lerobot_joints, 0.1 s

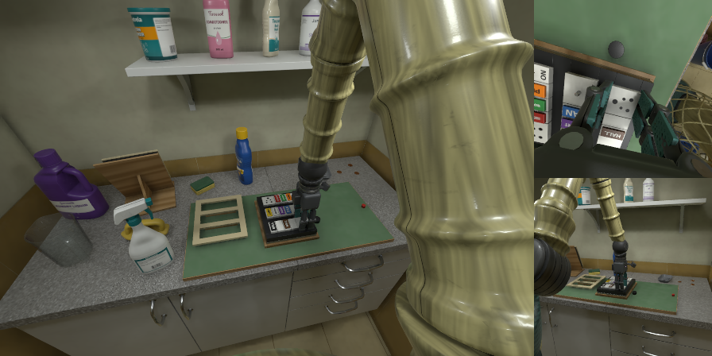R joints 144 -1 -9 125 19 -21 70, 590 -284 77, -1 1 -100, -100 7 1, 44. Torso joints 667. Base. Head -15 38. Camera 130 -22 659, 76 -21 -61, -27 -96 0
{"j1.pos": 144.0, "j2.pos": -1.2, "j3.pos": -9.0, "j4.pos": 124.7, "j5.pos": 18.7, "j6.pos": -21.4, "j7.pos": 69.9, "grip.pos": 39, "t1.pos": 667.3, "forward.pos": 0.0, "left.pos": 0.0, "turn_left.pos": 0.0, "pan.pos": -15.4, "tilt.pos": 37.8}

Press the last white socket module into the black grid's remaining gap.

{"j1.pos": 144.3, "j2.pos": -0.8, "j3.pos": -8.9, "j4.pos": 124.9, "j5.pos": 18.8, "j6.pos": -21.3, "j7.pos": 69.6, "grip.pos": 48, "t1.pos": 665.6, "forward.pos": 0.0, "left.pos": 0.0, "turn_left.pos": 0.0, "pan.pos": -15.4, "tilt.pos": 37.8}
